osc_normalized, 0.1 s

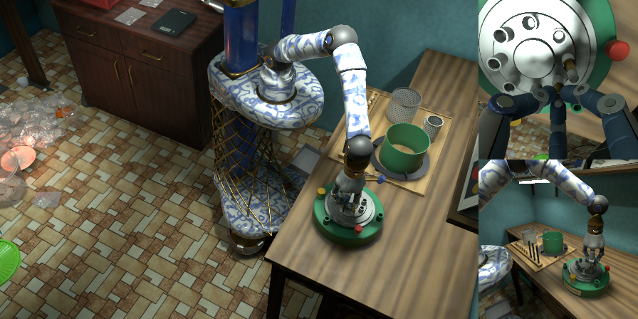R 575 -153 145, 3 1 -100, 33 -95 0, 5, tips 0 -10 146, 10 5 146, -10 5 146. Base. Camera 1014 -939 1340, -51 40 -76, 62 78 0

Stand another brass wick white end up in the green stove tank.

[0.000, 0.000, 0.000, 0.000, 0.000, 0.000, 0.89, 0.000, -0.012, 0.004, 0.000, 0.000, 0.000, 0.000, 0.000, 0.000, 0.000, 0.000, 0.000]
